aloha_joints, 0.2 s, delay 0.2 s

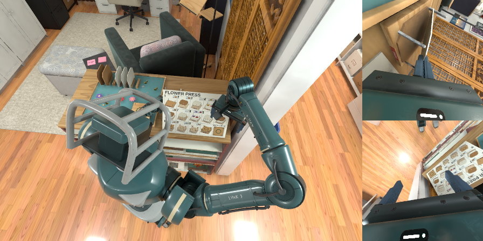R joints 147 41 -114 102 -47 98 -125, 373 -187 1321, 0 0 -100, 0 100 0, 110. L joints 2 30 -17 100 -4 -25 -43, 563 268 933, 94 -10 -32, 33 18 93, 1. Torso joints 497. Base. Camera -45 -256 1952, 43 30 -85, 59 -81 1
[0.042, 0.531, -0.302, 1.747, -0.063, -0.438, -0.743, 0.01, 2.562, 0.721, -1.988, 1.782, -0.822, 1.715, -2.183, 1.00, 0.497, 0.000, 0.000, 0.000]

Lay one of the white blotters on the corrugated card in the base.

[0.043, 0.528, -0.302, 1.737, -0.067, -0.428, -0.743, 0.14, 2.562, 0.721, -1.988, 1.782, -0.822, 1.715, -2.183, 1.00, 0.497, 0.000, 0.000, 0.000]
